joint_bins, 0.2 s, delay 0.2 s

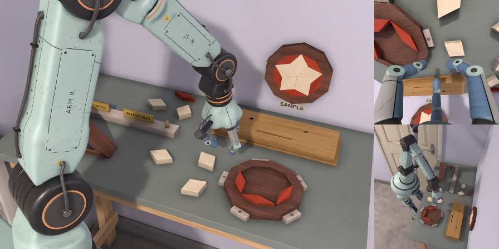R joints 12 4 123 4 31 -79, 405 -84 968, 23 -4 -97, 43 90 6, 44, tips 0 -30 146, 26 14 147, -26 15 146. Torso joints 235. Base. Camera -283 -524 1621, 62 51 -59, 64 -77 1

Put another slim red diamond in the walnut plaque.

106 130 125 118 121 170 79 128 128 128 128 128 128 128 128 128 128 128 128 128
